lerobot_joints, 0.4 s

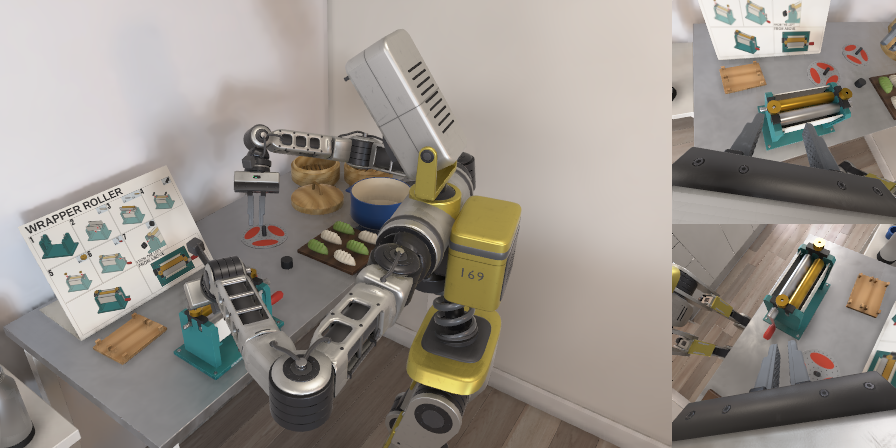R joints 81 24 -67 73 -71 90 -71, 489 -30 1079, -22 54 -81, 87 49 9, 13. L joints 103 90 -100 129 -92 47 4, 425 264 1070, 57 -42 -71, -60 -80 -1, 54. Torso joints 454. Base. Camera -200 998 1794, 36 -78 -51, -91 -41 -1
{"right_j1.pos": 81.3, "right_j2.pos": 24.0, "right_j3.pos": -66.8, "right_j4.pos": 73.2, "right_j5.pos": -71.5, "right_j6.pos": 90.5, "right_j7.pos": -70.6, "right_grip.pos": 12, "left_j1.pos": 102.6, "left_j2.pos": 89.5, "left_j3.pos": -100.3, "left_j4.pos": 129.4, "left_j5.pos": -92.0, "left_j6.pos": 46.9, "left_j7.pos": 4.2, "left_grip.pos": 50, "t1.pos": 454.2, "forward.pos": 0.0, "left.pos": 0.0, "turn_left.pos": 0.0}

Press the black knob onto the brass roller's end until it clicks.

{"right_j1.pos": 79.5, "right_j2.pos": 34.7, "right_j3.pos": -64.7, "right_j4.pos": 86.1, "right_j5.pos": -73.3, "right_j6.pos": 81.6, "right_j7.pos": -53.3, "right_grip.pos": 12, "left_j1.pos": 106.9, "left_j2.pos": 71.9, "left_j3.pos": -102.6, "left_j4.pos": 133.1, "left_j5.pos": -105.5, "left_j6.pos": 48.7, "left_j7.pos": 31.5, "left_grip.pos": 50, "t1.pos": 454.8, "forward.pos": 0.0, "left.pos": 0.0, "turn_left.pos": 0.0}
